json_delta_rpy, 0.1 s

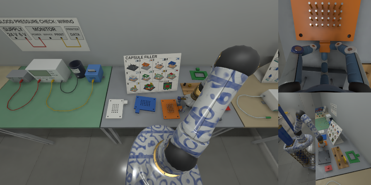R 384 -165 22, -1 25 -97, 88 -45 -13, 22, tips 0 -22 145, 19 13 145, -11 6 141. Base. Head 0 55. Camera 12 151 750, 57 0 -82, 0 -100 0

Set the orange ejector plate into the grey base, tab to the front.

{"arm": {"position": {"x": -0.8, "y": -0.9, "z": 12.4}, "rotation": {"roll": 0.0, "pitch": 0.0, "yaw": -1.3}, "grip": 0.05}}
